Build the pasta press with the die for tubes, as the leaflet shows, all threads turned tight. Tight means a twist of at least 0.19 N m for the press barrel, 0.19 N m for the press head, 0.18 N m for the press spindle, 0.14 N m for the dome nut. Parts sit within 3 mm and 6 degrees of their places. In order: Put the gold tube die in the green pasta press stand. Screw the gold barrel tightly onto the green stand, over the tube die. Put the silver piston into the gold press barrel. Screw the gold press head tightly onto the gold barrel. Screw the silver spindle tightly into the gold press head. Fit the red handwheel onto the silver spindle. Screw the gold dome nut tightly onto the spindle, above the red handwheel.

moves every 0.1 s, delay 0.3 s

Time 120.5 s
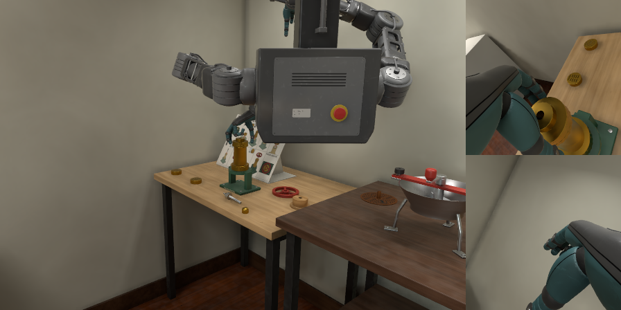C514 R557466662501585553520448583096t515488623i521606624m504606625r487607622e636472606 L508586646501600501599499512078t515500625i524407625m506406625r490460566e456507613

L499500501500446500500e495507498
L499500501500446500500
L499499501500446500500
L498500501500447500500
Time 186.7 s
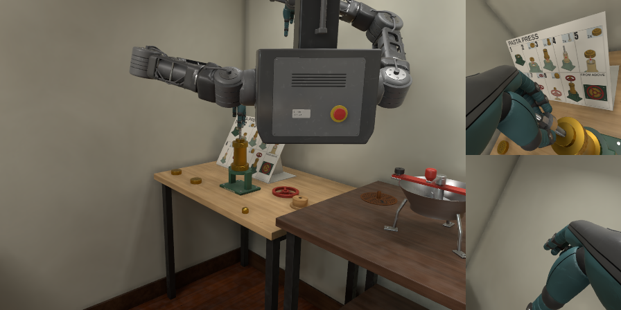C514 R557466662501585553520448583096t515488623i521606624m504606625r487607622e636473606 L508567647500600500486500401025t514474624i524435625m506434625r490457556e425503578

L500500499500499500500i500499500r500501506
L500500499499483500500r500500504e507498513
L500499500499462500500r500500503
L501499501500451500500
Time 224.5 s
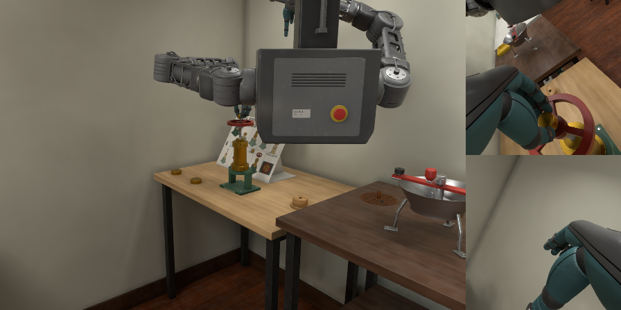C514 R557466662501585553520448583096t515488623i521606624m504606625r487607622e636473606 L508558647501600500437501578017t515470624i524437625m506439625r490457556e440508600

L500504500
L500504500
hold
Lt503483495i498512497
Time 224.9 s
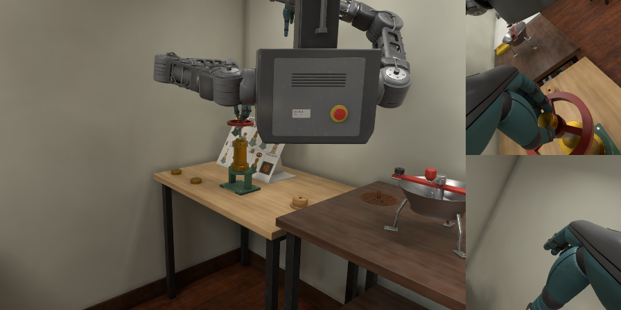C514 R557466662501585553520448583096t515488623i521606624m504606625r487607622e636473606 L508559647501600500437501578017t515470624i524437625m506439625r490457556e440508600

Lt503481494i497513496m500507498
Lt504478492i497514495m500508497
L500501500500504500500t504477492i497515495
L500501500500523500500e515495513
L500501499500543500500
L500501499500553501500e530493523
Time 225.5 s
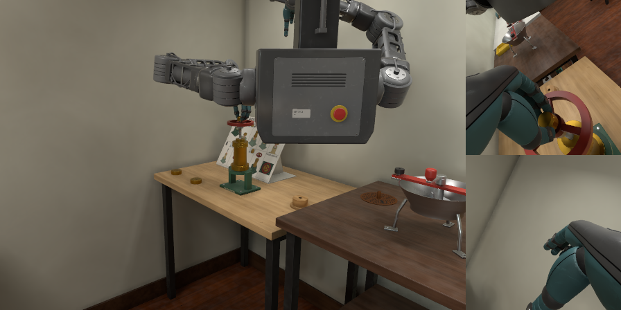C514 R557466662501585553520448583096t515488623i521606624m504606625r487607622e636473606 L508560647501600500437501578016t515470624i523437625m507440625r490457556e439509600

L501501499500556501500e532481519
L501501499500556500500e532463511
L500501499500556500500e531454503
L499501499501556501500e524462499
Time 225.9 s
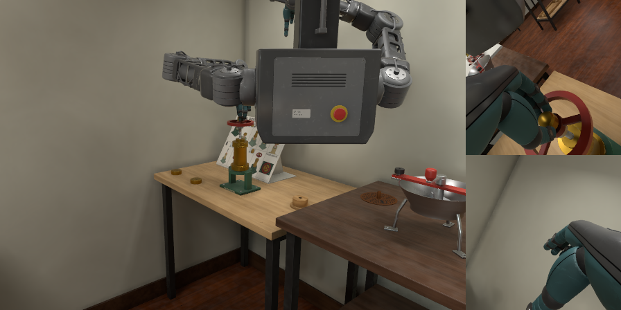C514 R557466662501585553520448583096t515488623i521606624m504606625r487607622e636473606 L508560646501600499485501599016t516470624i523437625m507440625r490457556e448506608

L499501499500556501500t501477492
L499501499500556500500
L500501500500555500500
L500501500500555500500
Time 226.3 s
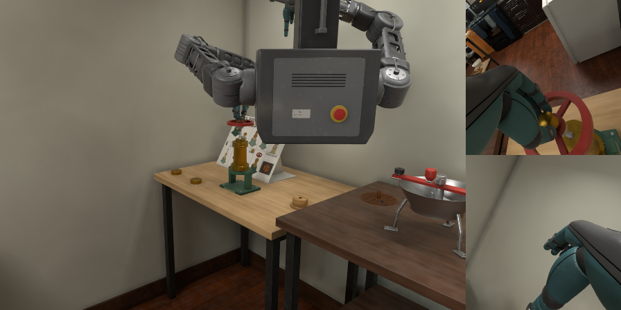C514 R557466662501585553520448583096t515488623i521606624m504606625r487607622e636473606 L508560646500600499563500578016t517470624i523437626m507440625r490457556e460491610

L500501500500555500500
L500501500500556500500
L500501500500556499500e466500474
L500501500500555499500
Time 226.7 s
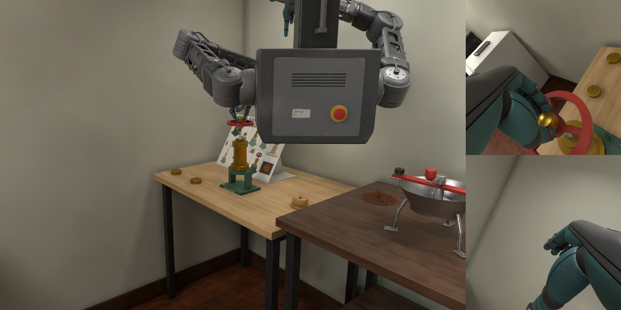C514 R557466662501585553520448583096t515488623i521606624m504606625r487607622e636473606 L507560646500600499600501507016t516470624i523437626m507440625r490457556e457488607

L500501499500555499500
L500500499500555500500
L501500499500555500500e458525456
L501501500500552499500
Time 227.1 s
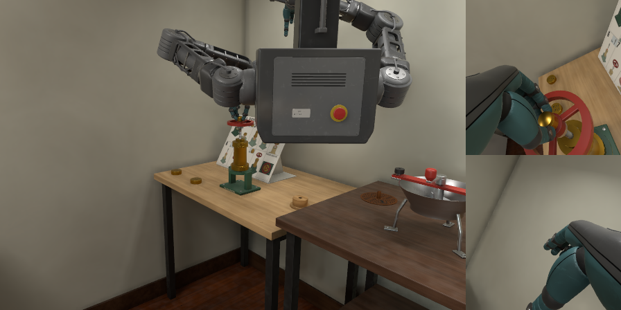C514 R557466662501585553520448583096t515488623i521606624m504606625r487607622e636472606 L507560646499600499573500431016t516470624i523437626m507440625r490457556e444488597

L501501499500548499500t501479492i498516494m499509496
L501500499500545499500
L501500499500542499500e488515480
L500500500500539499500
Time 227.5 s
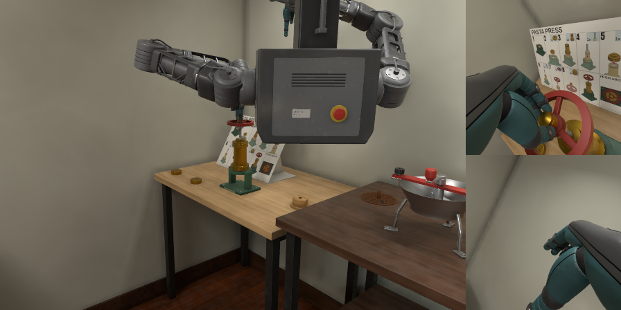C514 R557466662501585553520448583096t515488623i521606624m504606625r487607622e636473606 L507560646499600500501500400016t515469624i523437626m507439625r490457556e427499580

L500500500499526499500
L500500500499510499500t504478492
Lt504481493i498513495m500508497
Lm500507497
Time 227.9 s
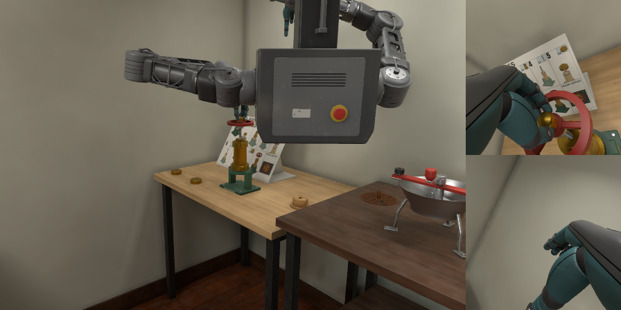C514 R557466662501585553520448583096t515488623i521606624m504606625r487607622e636472606 L507560647499600501441500419016t513469623i524437625m506439625r490457556e421506571

Lt504484495i498511496m500506498
Lt501493498i499505499m500503499
Lt500501500i500499500m500499500
L500500499t500503500i500497500m500497500
Lt500504500i500495500m500495500
Lt501508500i500492500m500490500r500501504
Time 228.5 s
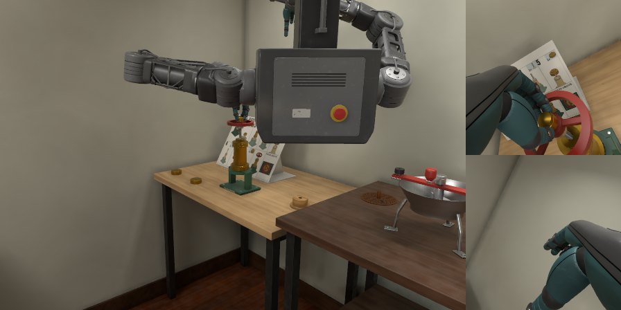C514 R557466662501585553520448583096t515488623i521606624m504606625r487607622e636472606 L507560647500600500434500424017t514470624i524437625m506439625r490457556e421506571

Lt501506501m500489500r500502506
Li500496500m500494500r500502508
L500500500500499500500m500499500
L500500500500487500500r500500504
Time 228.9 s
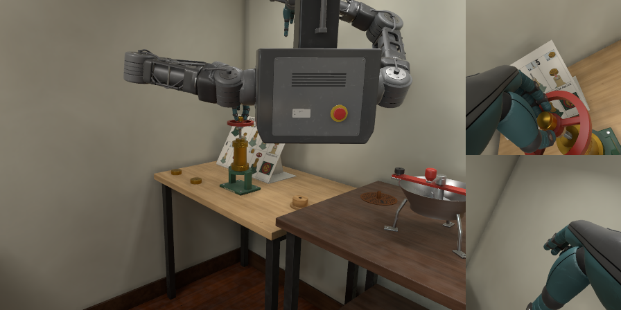C514 R557466662501585553520448583096t515488623i521606624m504606625r487607622e636472606 L507560646500600500435500424030t514476624i524430626m506431625r490458558e421506571

L500500499500471500500r500500502e502501505
L500499499500461500500
L500500499500457500500
L500499499500454500500
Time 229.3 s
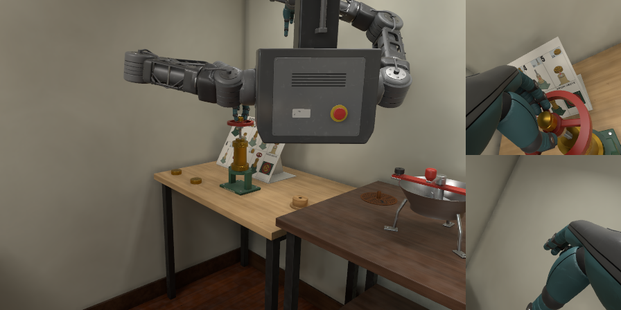C514 R557466662501585553520448583096t515488623i521606624m504606625r487607622e636473606 L507560646500600500445500416036t514479625i524428626m506428625r490459565e421506571

L501500499499451500500
L501500500500449500500e534473542
L501500500500448501500
L500500499499447501500
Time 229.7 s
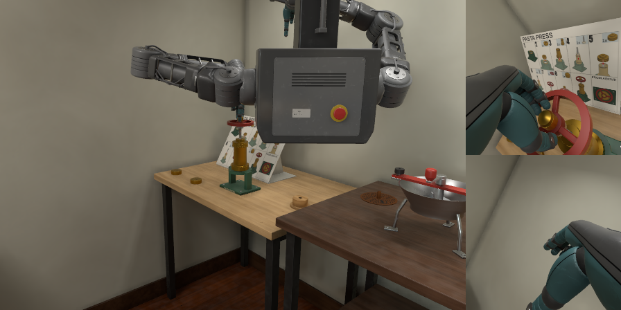C514 R557466662501585553520448583096t515488623i521606624m504606625r487607622e636472606 L507560646500600500508500400036t514479625i524428626m506428625r490460565e425503579

L501501499499447500500e541485535
L502501499499448500500e542478526
L501500499499448501500e543473519
L501499500500448501500e537480515
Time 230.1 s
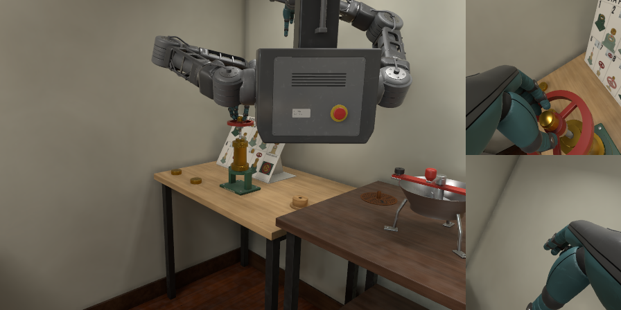C514 R557466662501585553520448583096t515488623i521606624m504606625r487607622e636472606 L507560646500600499576500434036t514479625i524428626m506428625r490460565e440493596

L501499501500448500500
L501500501500448500500e516505512
L500501500500448500500
L500500500500449500500
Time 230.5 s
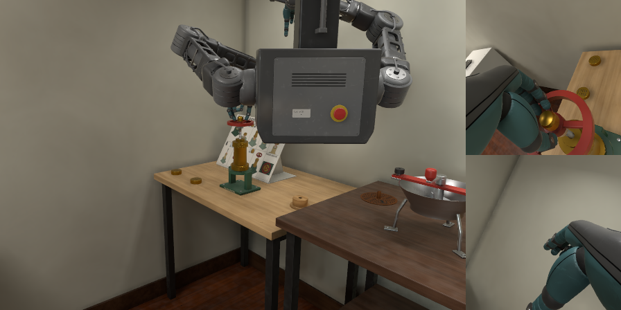C514 R557466662501585553520448583096t515488623i521606624m504606625r487607622e636472606 L508560645500600499600500506035t514479625i524428626m506428625r490460565e458484605

L500500500500449500500e498506502
L500500501500448500500
L500500501500448500500
L499501501500449500500
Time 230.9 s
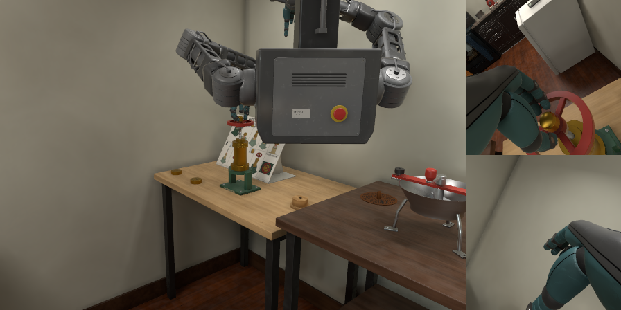C514 R557466662501585553520448583096t515488623i521606624m504606625r487607622e636473606 L508560646500600499567501575035t514479625i524428626m506428625r490460565e462488609

L499501501500449500500
L499500500500448500500
L499499500500448500500
L499500500500449500500e462513472
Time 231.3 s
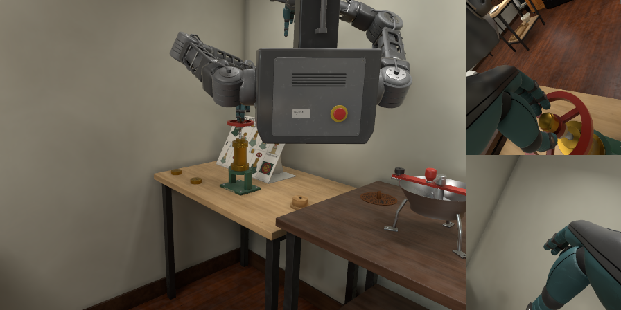C514 R557466662501585553520448583096t515488623i521606624m504606625r487607622e636473606 L508560646500600500495500600035t514479625i524428626m506428625r490460565e456490607

L499500500500449500500
L499501499500448500500e462517464
L499500500500448500500
L499501499500452499500e471517464
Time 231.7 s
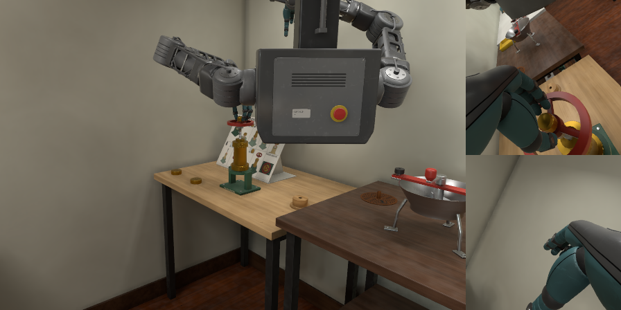C514 R557466662501585553520448583096t515488623i521606624m504606625r487607622e636473606 L507560646500600500426500568035t514479625i524428626m506428625r490460565e442494598

L500500500500470499500
L500500500
hold
Lt501493500i500506500m500506500
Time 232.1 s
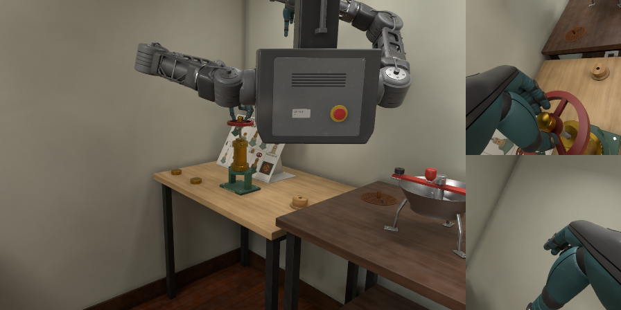C514 R557466662501585553520448583096t515488623i521606624m504606625r487607622e636473606 L507560646500600499400500503035t514479625i524428626m506428625r490460565e428500583

Lt501497500i500503500m500501500
Lt501489498i499506499m500504499r500500499
Lt500495500i500506500m500505500r500500501
Li500505500m500504500
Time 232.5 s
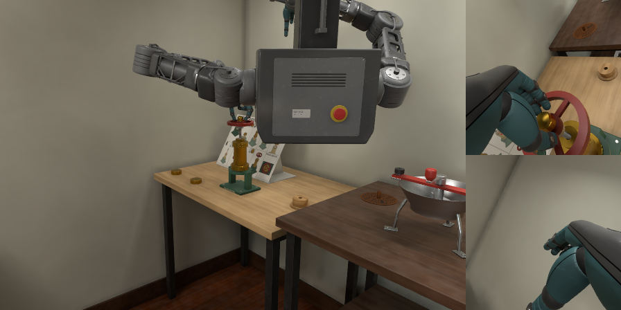C514 R557466662501585553520448583096t515488623i521606624m504606625r487607622e636473606 L507560646500600499400500499030t515476625i524430626m506431625r490460565e427501581

Lt500504501i500504501m500504501r500500501
Lt500497499i499502499m500501499
Lt501486496i499506498m500505498r500500497
Lt502476492i498511496m500510496
